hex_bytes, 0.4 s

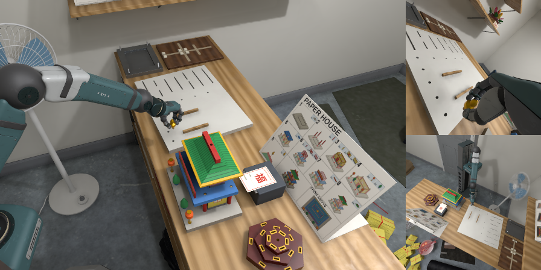R -109 793 835, 6 100 6, 70 -9 71, 17, tips 15 29 124, 24 61 126, 7 62 125. Base. Camera 928, 1 72 70, 100 -1 0

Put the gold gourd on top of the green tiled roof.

57F7C04358047ED8F2F95800800800800800800800800800800800800
